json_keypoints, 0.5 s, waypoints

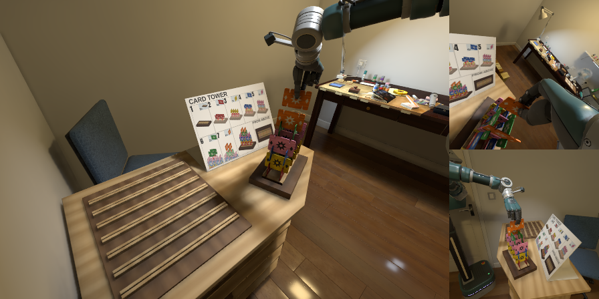R 259 -677 323, -2 -4 -100, -17 -98 5, 0, tips 15 40 124, 24 52 125, 6 53 125, -10 43 56, -22 42 51. Base. Camera 253 30 544, 29 -78 -56, -93 -36 2
{"arm": {"points": [261.6, -671.7, 442.5, 260.5, -667.2, 322.2, 257.0, -686.9, 323.1], "thumb": [15.1, 40.0, 124.1], "index": [24.1, 51.8, 125.4], "middle": [6.4, 53.1, 125.0], "ring": [-10.0, 42.7, 55.7], "little": [-22.0, 41.9, 51.0]}, "base": [0.0, 0.0, 0.000]}

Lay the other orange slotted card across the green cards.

{"arm": {"points": [261.2, -672.1, 422.3, 260.1, -668.0, 302.0, 256.6, -687.7, 303.0], "thumb": [17.9, 52.1, 120.0], "index": [22.4, 45.7, 123.3], "middle": [5.5, 48.2, 122.4], "ring": [-10.2, 43.0, 55.5], "little": [-21.6, 41.9, 51.1]}, "base": [0.1, 0.0, 0.000]}
